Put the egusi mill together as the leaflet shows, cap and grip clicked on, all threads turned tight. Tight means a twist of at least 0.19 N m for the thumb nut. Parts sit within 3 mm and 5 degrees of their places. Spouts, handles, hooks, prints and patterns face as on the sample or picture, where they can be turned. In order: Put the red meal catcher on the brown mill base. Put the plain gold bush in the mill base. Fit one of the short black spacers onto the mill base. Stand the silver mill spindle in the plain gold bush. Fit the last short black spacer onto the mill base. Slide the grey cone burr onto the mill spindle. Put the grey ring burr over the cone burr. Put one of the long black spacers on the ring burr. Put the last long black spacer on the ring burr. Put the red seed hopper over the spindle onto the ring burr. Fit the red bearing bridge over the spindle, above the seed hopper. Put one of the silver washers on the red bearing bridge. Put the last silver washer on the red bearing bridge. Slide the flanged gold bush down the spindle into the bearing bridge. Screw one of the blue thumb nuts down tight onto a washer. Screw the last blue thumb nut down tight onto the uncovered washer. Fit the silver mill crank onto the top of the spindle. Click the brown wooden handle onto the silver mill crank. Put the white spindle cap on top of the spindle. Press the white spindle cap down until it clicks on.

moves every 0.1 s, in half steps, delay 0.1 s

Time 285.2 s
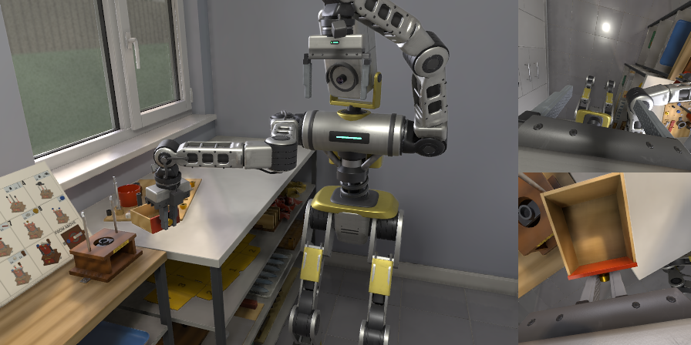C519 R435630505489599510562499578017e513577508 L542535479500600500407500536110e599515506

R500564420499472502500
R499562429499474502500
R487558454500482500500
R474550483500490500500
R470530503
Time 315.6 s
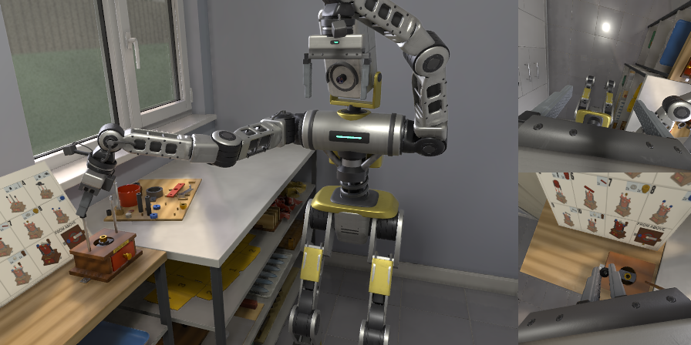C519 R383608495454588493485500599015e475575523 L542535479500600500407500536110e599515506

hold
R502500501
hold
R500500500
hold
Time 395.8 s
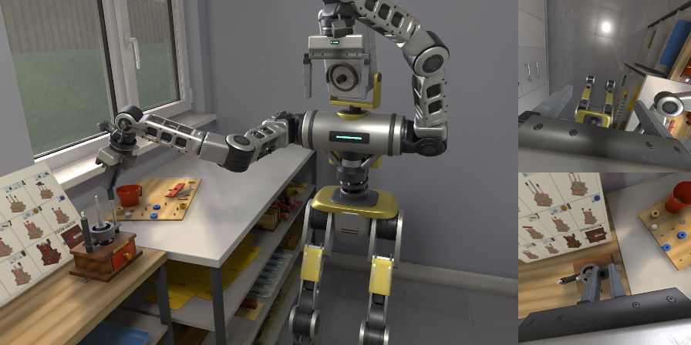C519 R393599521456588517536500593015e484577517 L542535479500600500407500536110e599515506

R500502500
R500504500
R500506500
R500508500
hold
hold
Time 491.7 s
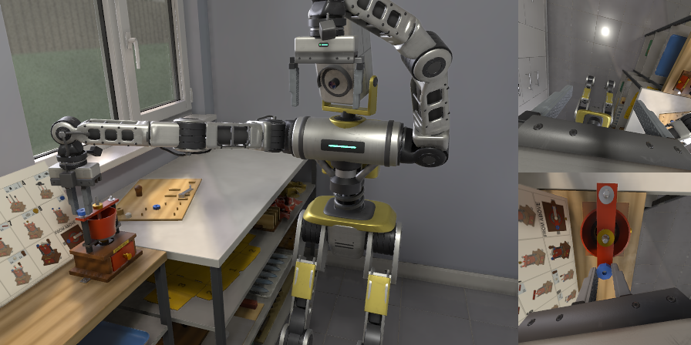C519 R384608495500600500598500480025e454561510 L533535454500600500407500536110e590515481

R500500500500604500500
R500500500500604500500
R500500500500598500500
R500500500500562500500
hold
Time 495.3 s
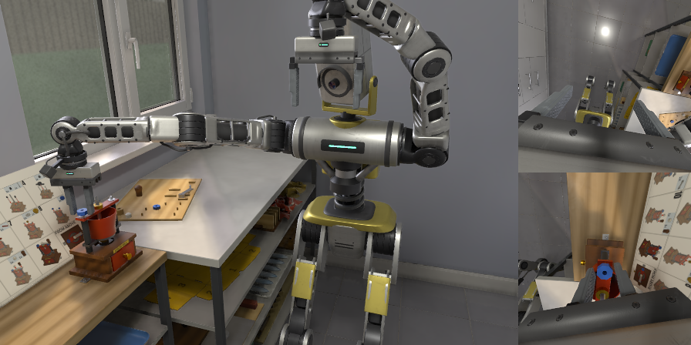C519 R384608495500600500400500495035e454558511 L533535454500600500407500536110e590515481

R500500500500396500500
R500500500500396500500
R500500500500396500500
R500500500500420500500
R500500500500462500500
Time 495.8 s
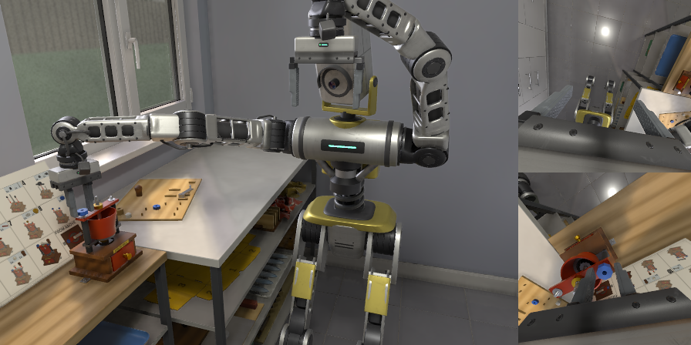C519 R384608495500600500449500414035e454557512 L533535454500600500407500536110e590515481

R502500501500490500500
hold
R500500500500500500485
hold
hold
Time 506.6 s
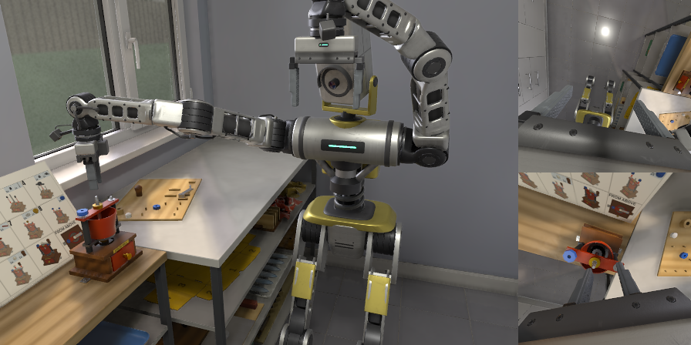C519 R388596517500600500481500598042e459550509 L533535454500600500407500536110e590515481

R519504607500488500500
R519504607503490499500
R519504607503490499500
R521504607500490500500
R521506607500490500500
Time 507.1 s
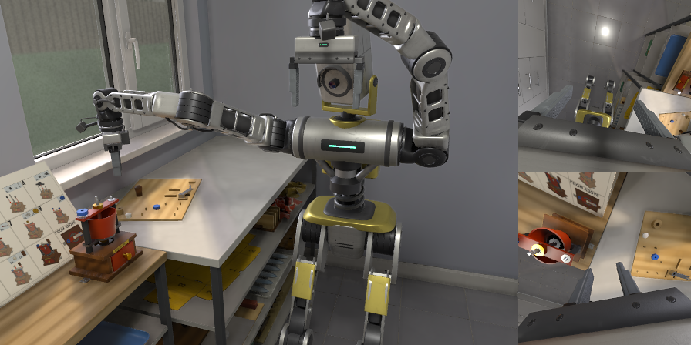C519 R394598549500600500470500595042e457544515 L533535454500600500407500536110e590515481

R519510605500488500500
R518514604502488501500
R517524600502490501500
R517534593500492500500
R517548587500492500500
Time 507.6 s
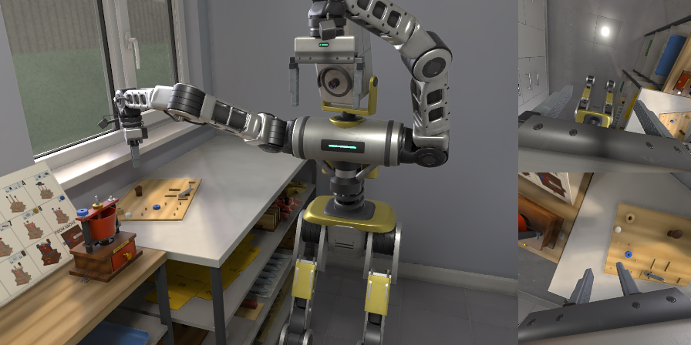C519 R399602574500600500462500592042e452542524 L533535454500600500407500536110e590515481

R515560578502492501500
R511572564502494501500
R508578553500494500500
R508584540
R506586529500498500500
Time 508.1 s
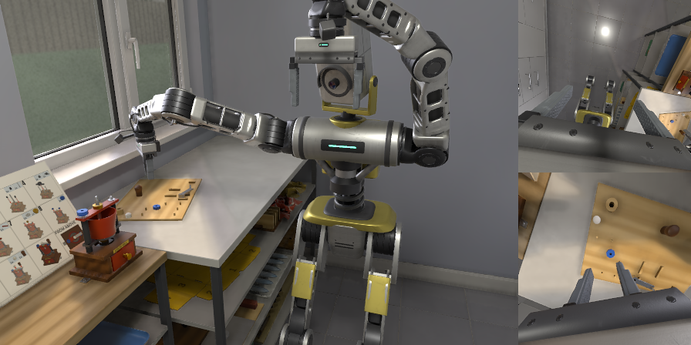C519 R402623594500600499456501590042e443548538 L533535454500600500407500536110e590515481

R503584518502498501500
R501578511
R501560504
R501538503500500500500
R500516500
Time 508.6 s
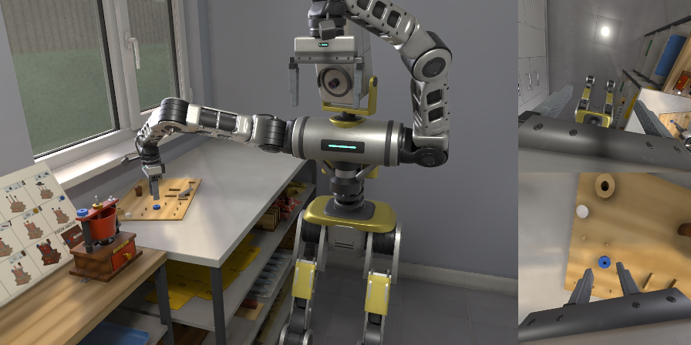C519 R403641597500600500455500589042e440555543 L533535454500600500407500536110e590515481

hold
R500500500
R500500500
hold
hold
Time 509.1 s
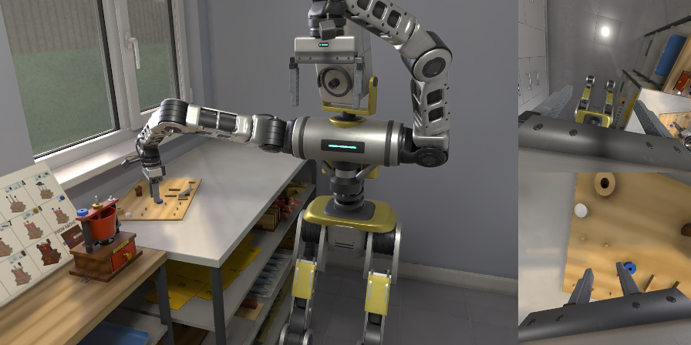C519 R403642597500600500455500589042e439555543 L533535454500600500407500536110e590515481

hold
hold
R501500511500500500493
R499500525500502500500
R498500546
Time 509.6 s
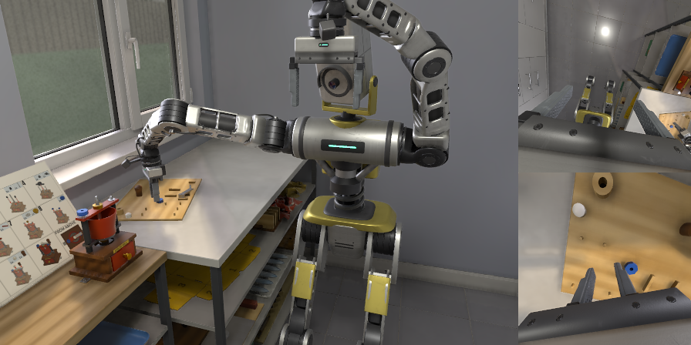C519 R403642598500600500455500589035e439555543 L533535454500600500407500536110e590515481

R498500558500504500500
R498500552500504500500
R498500533
R499500516
hold
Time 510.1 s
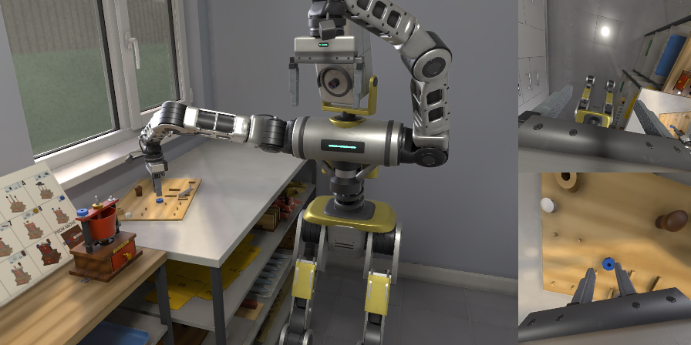C519 R402642610500600500457500590035e437559553 L533535454500600500407500536110e590515481

hold
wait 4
R501508504
R500518508
R500530508500502500500
R500536506
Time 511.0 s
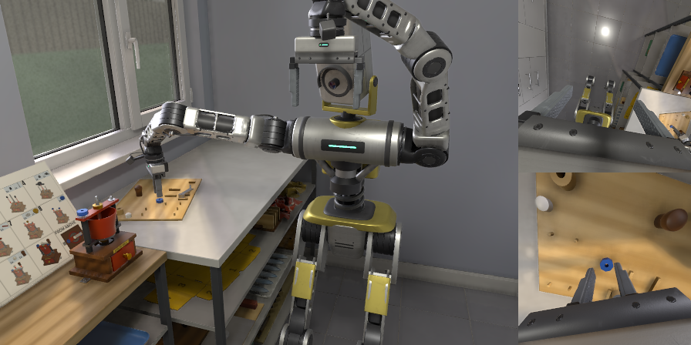C519 R402645611500600500457500590035e437560555 L533535454500600500407500536110e590515481

R501532503
R500520500
R500510500
hold
R500500500
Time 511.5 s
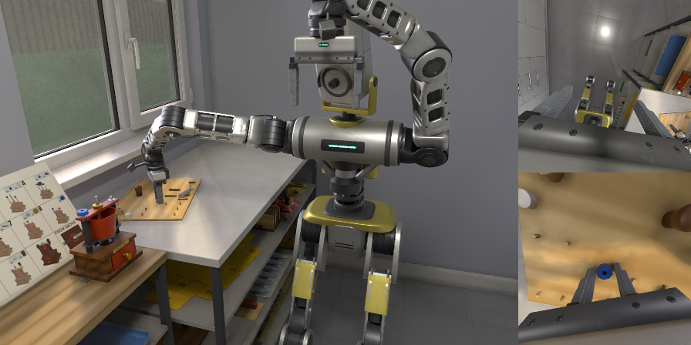C519 R402650612500600500458500591035e436562557 L533535454500600500407500536110e590515481

R500500500500500500485
hold
hold
R500500500500500500492
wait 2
R500488500
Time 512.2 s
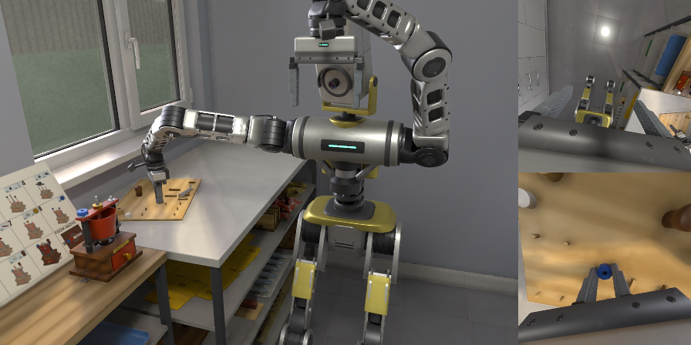C519 R402651612500600500458500591025e436562557 L533535454500600500407500536110e590515481

R499472497
R500448494500496500500
R500430487500490500500
R497440470500480500500
R495460455500470500500
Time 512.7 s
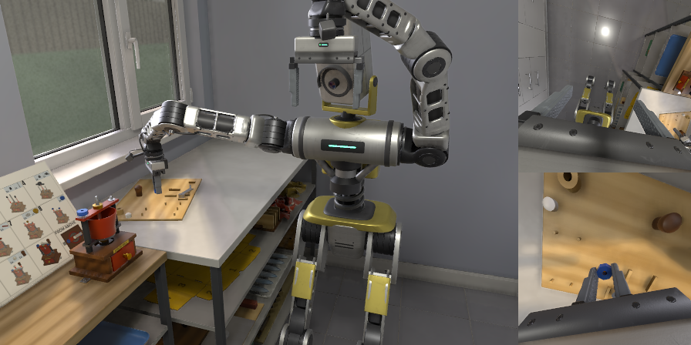C519 R402638610500600500453500588025e437558553 L533535454500600500407500536110e590515481

R495472448500464500500
R494476446500462500500
R494478446500464500500
R496478446501464498500
R496478446499464497500
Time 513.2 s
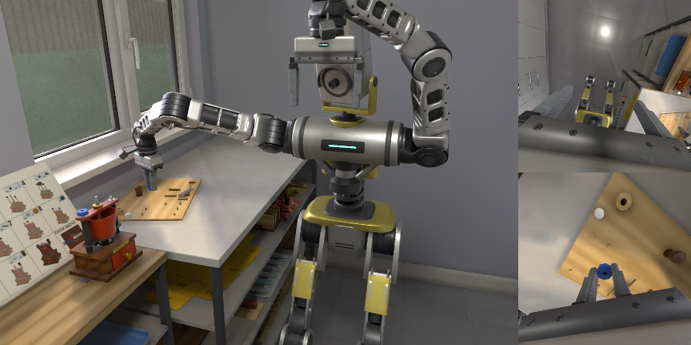C519 R401630594500600500424499565025e442550540 L533535454500600500407500536110e590515481

R496478446498464499500
R494478446500464500500
R494478446500464500500
R494478446500464500500
R496478446500464500500
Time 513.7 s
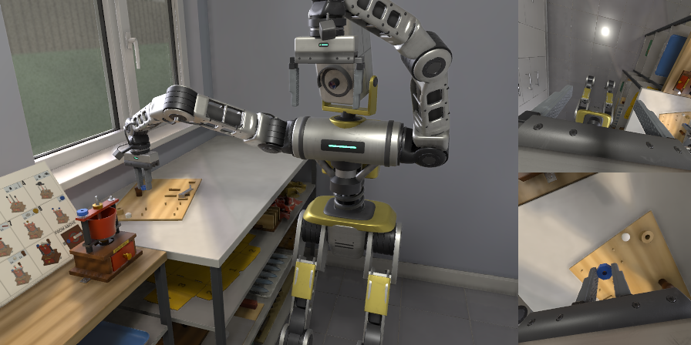C519 R399624579500600500407500536025e448544531 L533535454500600500407500536110e590515481

R496478446500464500500
R496478446498464499500
R496478446498464499500
R494476446500464500500
R494476446500464500500
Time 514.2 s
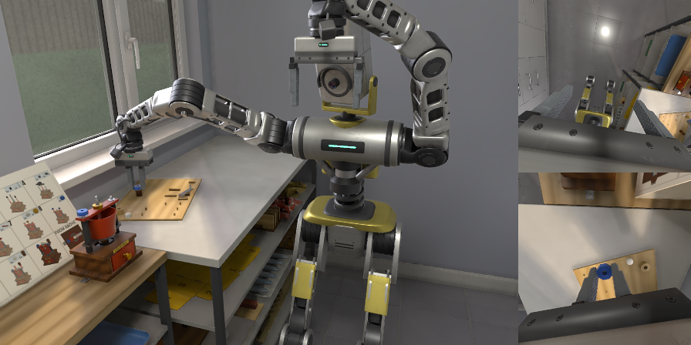C519 R398618564500600500400500502025e454539524 L533535454500600500407500536110e590515481

R495478444500464500500
R496478446500464500500
R496476446500464500500
R496478446500464500500e519496481
R494478446500464500500
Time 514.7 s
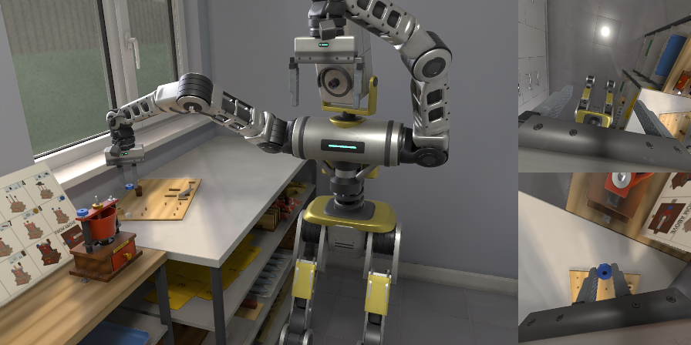C519 R397612550500600500404500471025e458536520 L533535454500600500407500536110e590515481

R494478446500464500500
R494476446498464499500
R496478446498464499500
R496478446500464500500
R495480450500468500500
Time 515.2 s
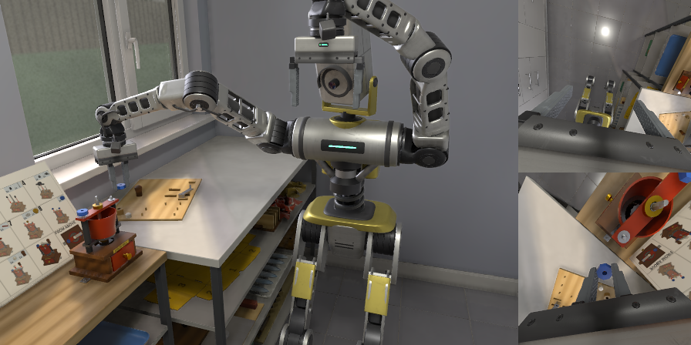C519 R395606534500600500422500437025e464535516 L533535454500600500407500536110e590515481

R495482456500472500500
R497486470500478500500
R497492482500486500500
R499496491
R501500498
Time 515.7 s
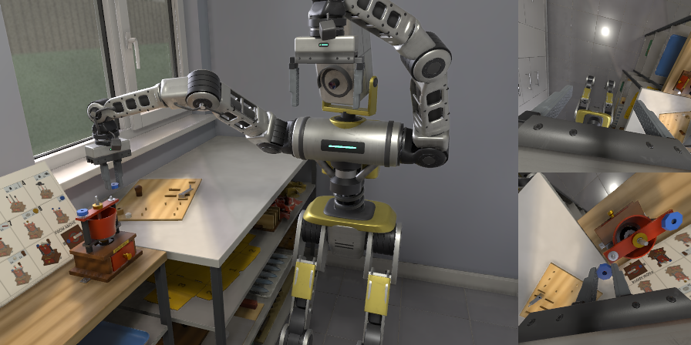C519 R395602527500600500434500425025e465534515 L533535454500600500407500536110e590515481

hold
hold
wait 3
R496502486
R493506475499500502500
R495512475
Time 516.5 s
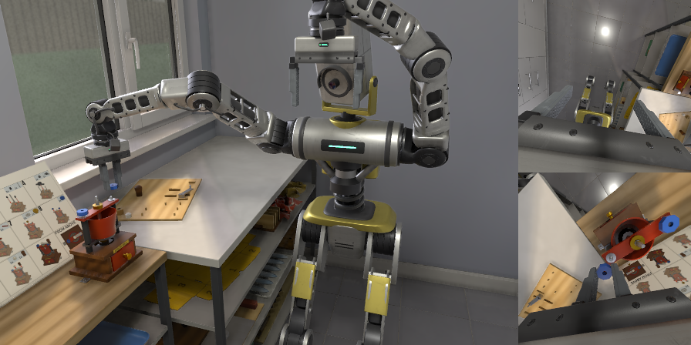C519 R394603524500600500434500425025e465535515 L533535454500600500407500536110e590515481

R496516480
R497512489
hold
hold
hold
hold
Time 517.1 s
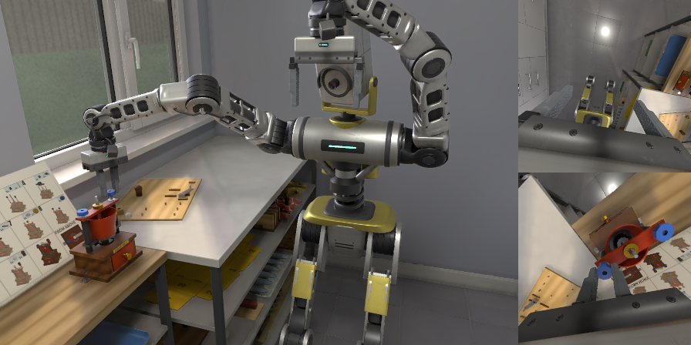C519 R393605521499600500434499425025e464537513 L533535454500600500407500536110e590515481

R500504500
R500506500
R500508500
R500508500
R500510500
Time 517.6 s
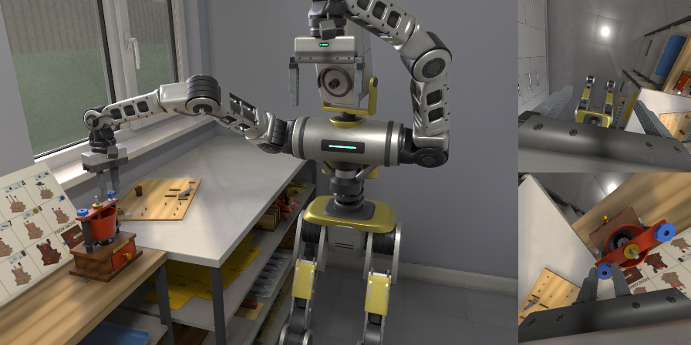C519 R394607521499600500434499425025e464537513 L533535454500600500407500536110e590515481

hold
hold
hold
R499502502500544500500
R499502502500590500500
R500502500500606500500
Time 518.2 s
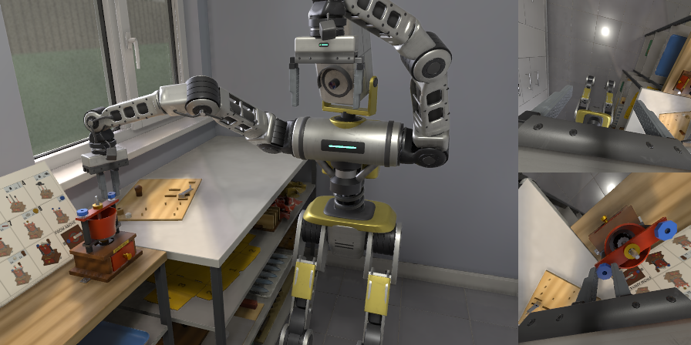C519 R394607521500600500425500434025e464538513 L533535454500600500407500536110e590515481

R500502500500608500500
R500502500500608500500
R500502500500608500500
R502502501499608502500
R502502501499608502500
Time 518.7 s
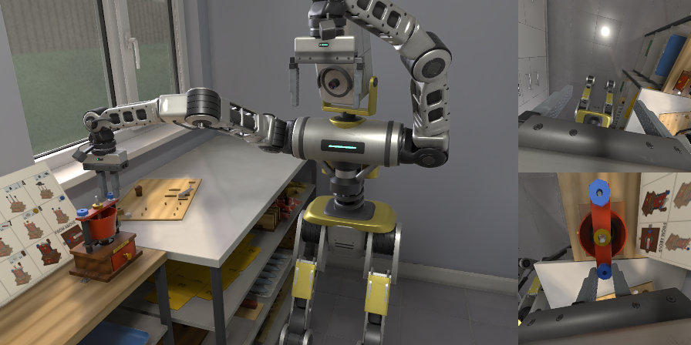C519 R393607521500600500404500528025e464544508 L533535454500600500407500536110e590515481

R502502501500608500500
R502502501499608502500
R502502501499608502500
R502502501499608502500
R500502500499608502500
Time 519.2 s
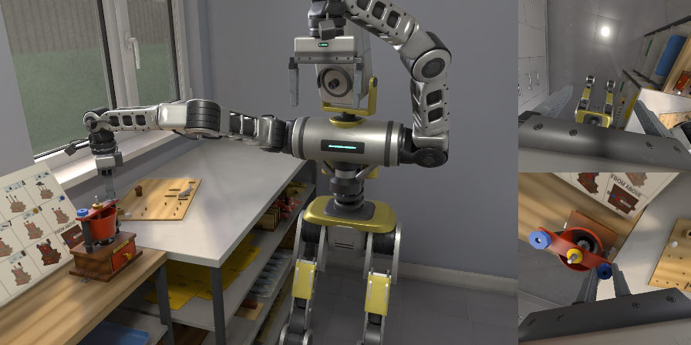C519 R393607521500600500483500599025e464551504 L533535454500600500407500536110e590515481

R501502498499608502500
R501502498499608502500
R501502498499608502500
R501502498499608502500
R501502498499606502500
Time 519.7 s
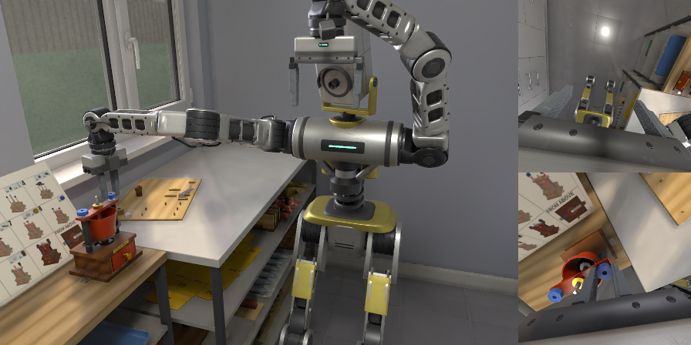C519 R393607521500600500575500566025e463556503 L533535454500600500407500536110e590515481

R501502498499606502500
R501502498499608502500
R498502499499608502500
R498502499499608502500
R498502499499608502500
